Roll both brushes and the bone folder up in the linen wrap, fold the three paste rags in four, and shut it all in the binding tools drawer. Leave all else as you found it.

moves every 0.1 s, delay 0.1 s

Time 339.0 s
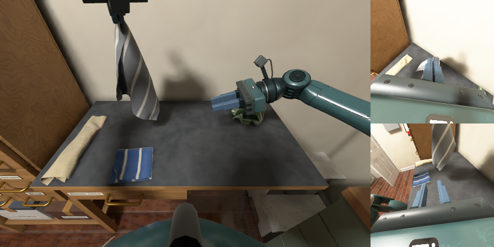C543 R520563347405531503503500600026e616554285 L461513359467562571591500542002e417478277 E500542

hold
hold
hold
hold
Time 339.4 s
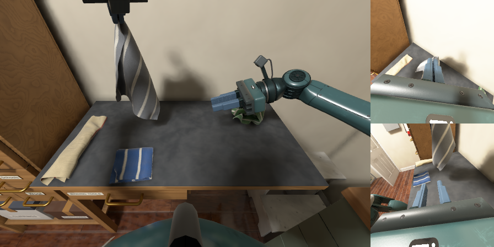C543 R520563347405531503504500600026e616554285 L461513359467562571591500542002e417478277 E500542

hold
hold
hold
hold
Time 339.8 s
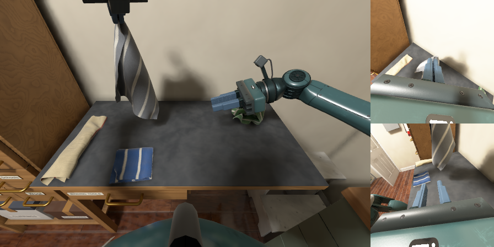C543 R520563347405531503504500600026e616554285 L461513359467562571591500542002e417478277 E500542

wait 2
R500498500 L500498500
R500491500e501490500 L500492500e500493501
R500483500e501482500 L500483500e500484500
R500476500e500477500 L500476500e500478500
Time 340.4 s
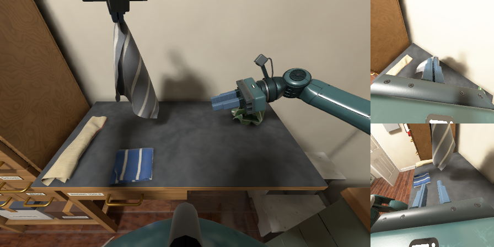C543 R520563347405531503504500600026e616554285 L461512359467562571591500542002e417479277 E500542

R500474500e500477500 L500473500e500477499
R500474500e500477500 L500474500e500478500
R500479500e500479500 L500478500e500479500
R500479500e500479500 L500480500e500479500
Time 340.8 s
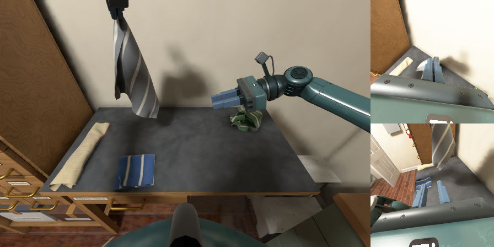C543 R520561347405531503503500600026e616554285 L461510359467562571591500542002e417479277 E500542

R500480500e500479500 L500480500e500479500
R500480500e500479499 L500480500e500479500
R500485500e500481499 L500485500e499480501
R500493500e500489499 L500493500e499487501
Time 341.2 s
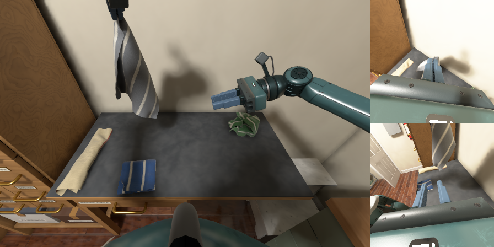C543 R520562347405531503503500600026e616554285 L461511359467562571591500542002e417479277 E500542

hold
hold
hold
hold
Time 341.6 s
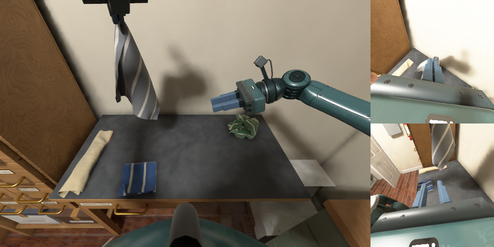C543 R520564347405531503504500600026e616554285 L461513359467562571591500542002e417478277 E500542

hold
hold
R489500495500508498504
R478501490500515497500
R472501487500518496500
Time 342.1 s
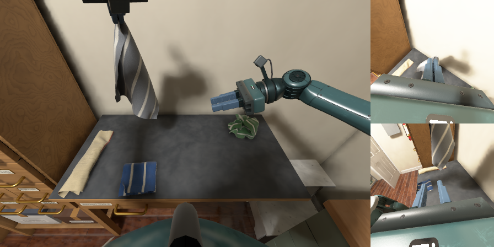C543 R519564346406532507507500600030e617553284 L461513359467562571591500542002e417478277 E500542

R474501488499517496500
R479500490499514498500e500471504
R486500493499510499500
R489500494500508498500
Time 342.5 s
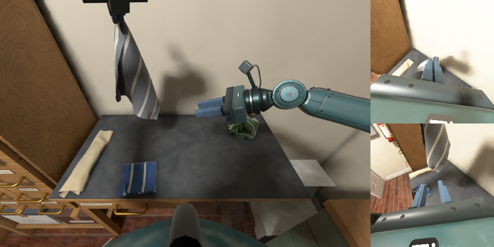C543 R508564341411536528531500595030e619544284 L461513359467562571591500542002e417478277 E500542

R490501495500508498500
R488501493499508498500e494483507
R487501493499508498500e492503509
R486500493499509499500
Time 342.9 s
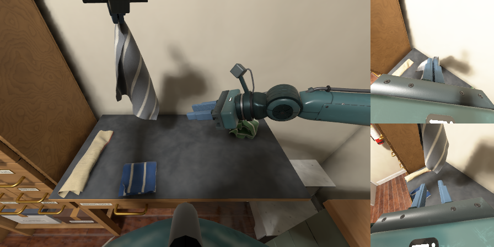C543 R504565338416539538541500591030e617534286 L461513359467562571591500542002e417478278 E500542

R487499495500510499500
R482500496501511501500e485532515
R473501498504513504500
R466501500506514507500
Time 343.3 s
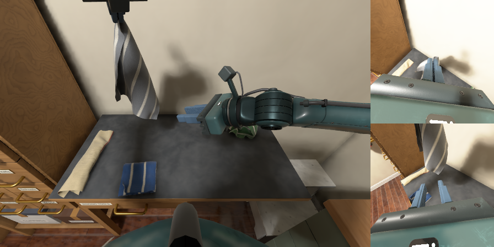C543 R497565336422540549553499585030e612543291 L461512359467562571591500542002e417478277 E500542

R464500501506513508500
R464500501506513508500
R465500500507513508500
R466500501508512509500e450535510
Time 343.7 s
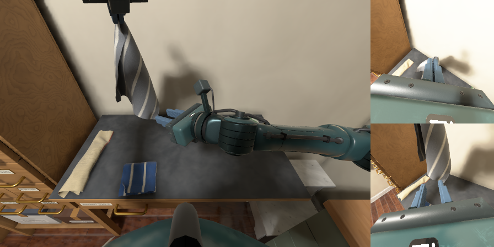C543 R483566336430528565568499574030e595562301 L461513359467562571591500542002e417478277 E500542

R467499503510509509500
R469499506511507509500
R470499506512506509500
R469499506512505509500e463523495
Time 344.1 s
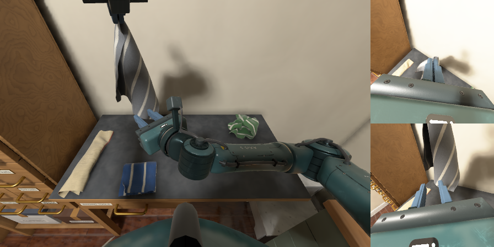C543 R469566337437510577577500563030e576576303 L461513359467562571591500542002e417478277 E500542

R469499505512505509500e463519494
R476499504509504507500
R488499502
hold
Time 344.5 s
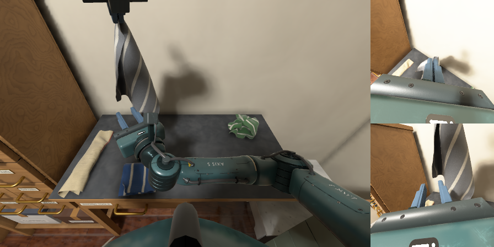C543 R457566340443491581582500558030e561584301 L461512359467562571591500542002e417478277 E500542

R501500500500500500500
hold
hold
hold
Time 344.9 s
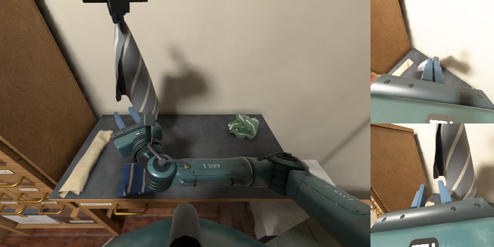C543 R456565340443489582582500557030e560584301 L461512359467562571591500542002e417478277 E500542

hold
hold
hold
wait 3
R496500507500502500504
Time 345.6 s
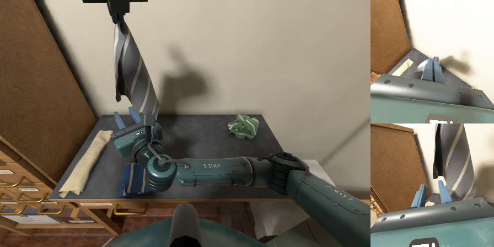C543 R456565340443490582582500557030e560584301 L461512359467562571591500542002e417478277 E500542

R492499514500505500500
R490498517500506500500
R490497517500506500500
R491498517500505500500
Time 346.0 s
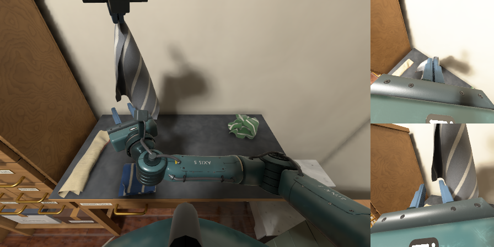C543 R453565346448489585585500552034e555584301 L461513359467562571591500542002e417478277 E500542

R491498516500505500500e483494503
R492498514
R493498513
R494499512
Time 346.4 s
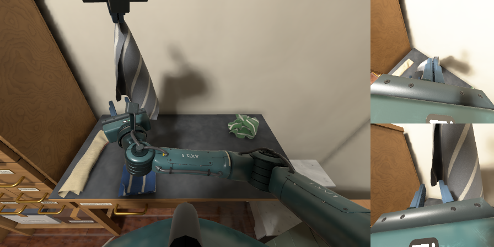C543 R449564352453489588588500547034e549582302 L461512359467562571591500542002e417478277 E500542

R494499511
R493499511
R493499511
R494499512
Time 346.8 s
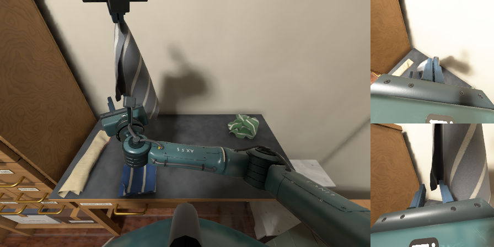C543 R446563357453489588588500547034e546581302 L461512359467562571591500542002e417478277 E500542

R494499511
R496499507
hold
hold
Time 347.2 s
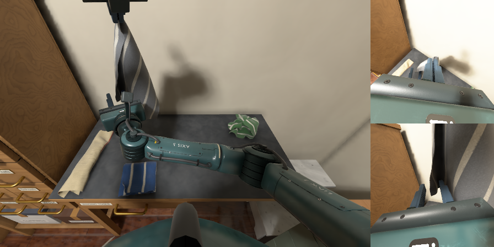C543 R444563361453489588588500547034e543579303 L461512359467562571591500542002e417478277 E500542

hold
hold
R500500500500500500497
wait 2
R500500500500500500497
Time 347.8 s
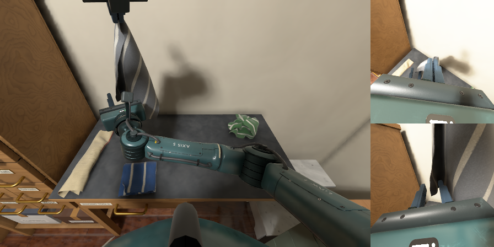C543 R445563361453489588588500547031e543579303 L461512359467562571591500542002e417478277 E500542

hold
R500500500500500500497
hold
R500500500500500500497
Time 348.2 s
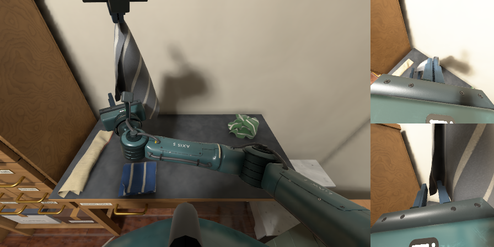C543 R445563361453489588588500547025e543579303 L461512359467562571591500542002e417478277 E500542

hold
R500500500500500500497
hold
R500500500500500500497
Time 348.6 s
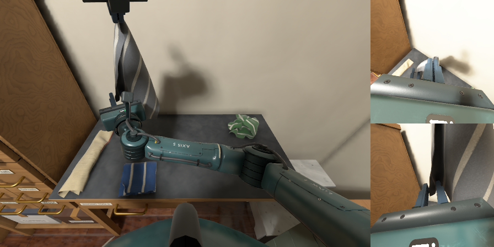C543 R445563361453489588588500547019e543579303 L461512359467562571591500542002e417478277 E500542

hold
R500500500500500500497
hold
R500500500500500500497
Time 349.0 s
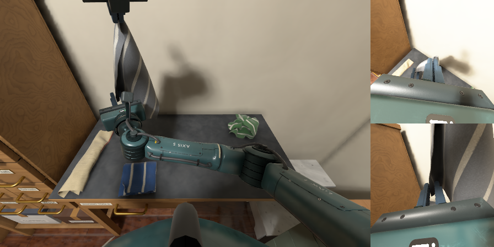C543 R445563361453489588588500547013e543579303 L461512359467562571591500542002e417478277 E500542

hold
R500500500500500500497
hold
R500500500500500500497
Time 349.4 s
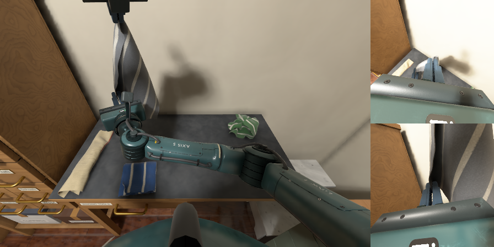C543 R445563361453489588588500547005e543579303 L461512359467562571591500542002e417478277 E500542

hold
hold
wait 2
R500500500500500500507
hold
